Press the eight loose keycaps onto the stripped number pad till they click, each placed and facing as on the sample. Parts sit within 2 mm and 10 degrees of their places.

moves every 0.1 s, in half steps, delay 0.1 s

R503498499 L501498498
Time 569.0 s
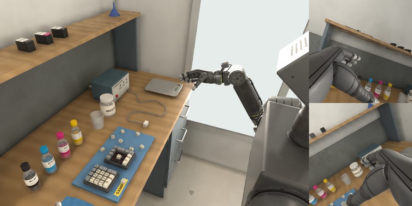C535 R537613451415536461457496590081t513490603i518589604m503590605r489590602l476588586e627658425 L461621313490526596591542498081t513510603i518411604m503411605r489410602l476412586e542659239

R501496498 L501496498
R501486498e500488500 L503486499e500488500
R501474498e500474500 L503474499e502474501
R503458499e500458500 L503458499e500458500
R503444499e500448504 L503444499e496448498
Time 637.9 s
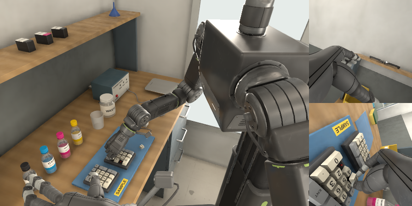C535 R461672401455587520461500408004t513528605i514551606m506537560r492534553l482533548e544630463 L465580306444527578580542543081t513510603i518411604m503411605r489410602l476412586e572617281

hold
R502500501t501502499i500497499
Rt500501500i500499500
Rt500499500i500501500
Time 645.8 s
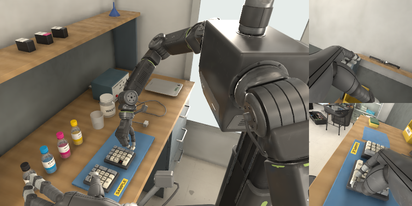C535 R479669411533592481444503417004t513527604i513550606m506537559r492534553l482533547e511590493 L465580306444527578580542543081t513510603i518411604m503411605r489410602l476412586e572617281

R483496468496598503500
R476496472498604504500
R475496475499608506500
R472496476499610506500
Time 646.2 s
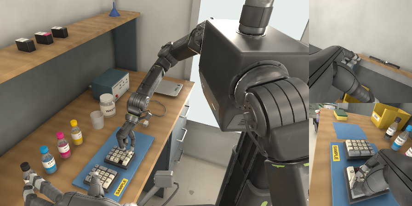C535 R477668405520592466411503454004t513527604i513550606m506537559r492534553l482533547e523602492 L465580306444527578580542543081t513510603i518411604m503411605r489410602l476412586e572617281

R475502478500608504500e576612411
R479510480501600503500e562602399
R484516483501584503500e547582403
R490518485503564504500
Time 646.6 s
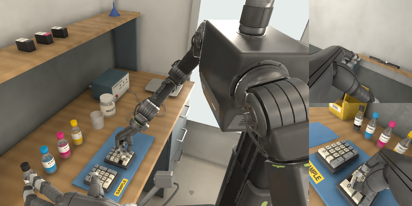C535 R471669400496592461401502515004t513527604i513550606m506537559r492534553l482533547e537622477 L465580306444527578580542543081t513510603i518411604m503411605r489410602l476412586e572617281

R494514490503542504500
R498508495502524501500
R501504498
hold
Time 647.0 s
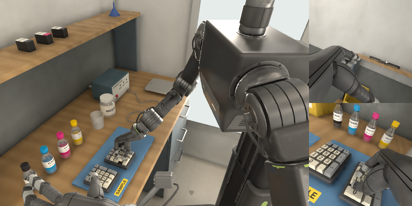C535 R470671398486592463407500536004t513527604i513550606m506537559r492534553l482533547e539627470 L465580305444527578580542543081t513510603i518411604m503411605r489410602l476412586e572617281

hold
hold
R502502501500504500500
R502504501500506500500
R502506501
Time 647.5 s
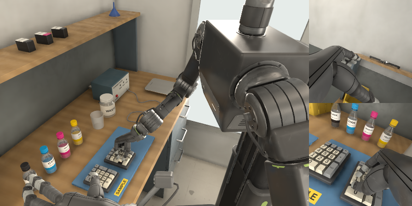C535 R470671398485592464408501538004t513527604i513550606m506537559r492534553l482533547e540627469 L465580306444527578580542543081t513510603i518411604m503411605r489410602l476412586e572617281

R502506501
hold
hold
hold
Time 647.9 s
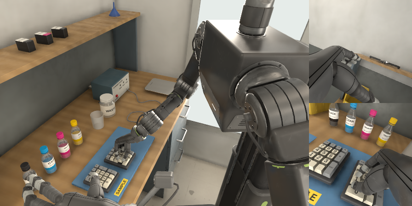C535 R470672398485592464409501540004t513527604i513550606m506537559r492534553l482533547e540628468 L465580305444527578580542543081t513510603i518411604m503411605r489410602l476412586e572617281

hold
Rt501502500i500498500
Rt500499500i500499500
Ri500501500
Rt500499500i500502500
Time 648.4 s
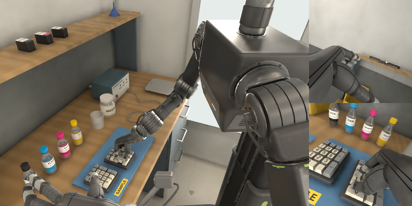C535 R470672398485592464409501540005t513526605i513550606m506537559r492534553l482533547e540628468 L465580305444527578580542543081t513510603i518411604m503411605r489410602l476412586e572617281

Rt500498500i500503500
Rt500497500i500504500
Rt500492500i500510500m500500501r500500501l500500501
Ri499508500m500500502r500500502
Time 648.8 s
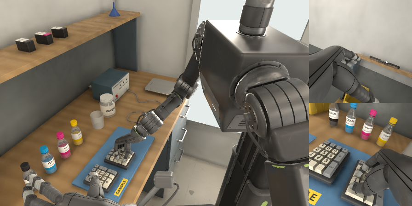C535 R470672398485592464409501540009t513524605i513553606m506537559r492534553l482533547e540628468 L465580305444527578580542543081t513510603i518411604m503411605r489410602l476412586e572617281

Rl500500502
Rt500499500i499502499
Rm500500501r500500501
Rt500501500l501500501
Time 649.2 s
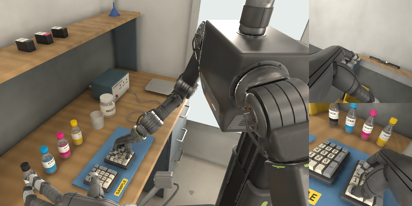C535 R470672398485592464409501540019t513518605i513560605m506537561r492534555l482533549e540628468 L465580305444527578580542543081t513510603i518411604m503411605r489410602l476412586e572617281

R507496499
R514490496497500496500
R520488492496500491500
R523490490495500488500
R523494490495500488500
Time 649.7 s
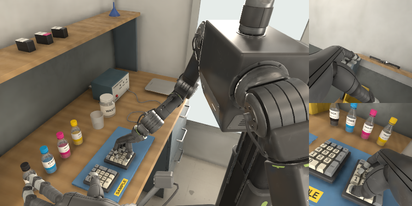C535 R471671398486592463409502540018t513518605i512561605m506537562r492533555l482533550e541628468 L465580305444527578580542543081t513510603i518411604m503411605r489410602l476412586e572617281

R517502493496500491500
R511508497
R507510499
R504508500
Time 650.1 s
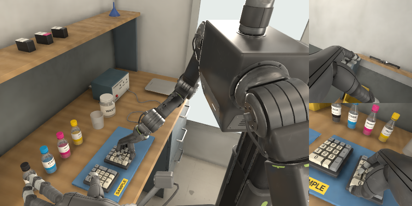C535 R474671396491592461409508540018t513518605i512561605m506537562r492533555l482533550e541628467 L465580305444527578580542543081t513510603i518411604m503411605r489410602l476412586e572617281

R504506502i500499501
hold
hold
hold
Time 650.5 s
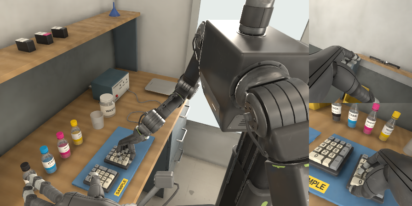C535 R474672396491592461409508540018t513518605i513560606m506537562r492533555l482533550e542628467 L465580306444526578580542543081t513510603i518411604m503411605r489410602l476412586e572617281

hold
R502494501500500500500
R504480505
R515456524i500500499
R528434546e510472555
R541420569499500502500e519456580
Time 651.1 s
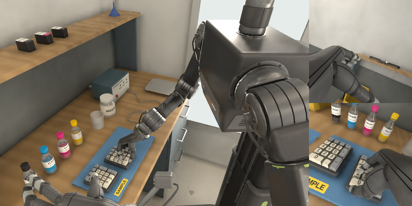C535 R475669397491592461409508540018t513518605i513560606m506537562r492533555l482533550e542628468 L465580305444526578580542543081t513510603i518411604m503411605r489410602l476412586e572617281

R545416582e522442591
R542418574e520440583
R533424558
R522446536
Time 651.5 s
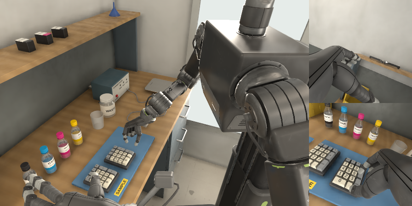C535 R481657408490591461409508541018t513518605i513560605m506537562r492534555l482533550e545620481 L465580306444526578580542543081t513510603i518411604m503411605r489410602l476412586e572617281

hold
hold
hold
hold
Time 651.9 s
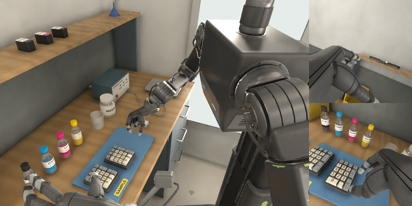C535 R483650412490591461409508540018t513518605i513560605m506537562r492534555l482533550e546615487 L465580306444526578580542543081t513510603i518411604m503411605r489410602l476412586e572617281

R502498501
hold
hold
hold
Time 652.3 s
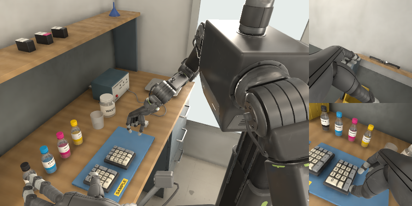C535 R483650413491592461409508540018t513518605i513560605m506537562r492534555l482533550e546615487 L465580306444527578580542543081t513510603i518411604m503411605r489410602l476412586e572617281

hold
hold
hold
hold
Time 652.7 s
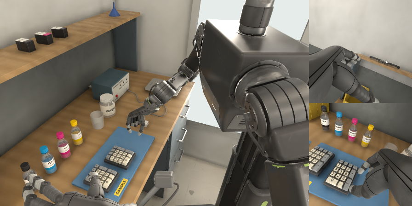C535 R483650413491592461409508540018t513518605i513560605m506537562r492534555l482533550e546615487 L465580306444527578580542543081t513510603i518411604m503411605r489410602l476412586e572617281

done
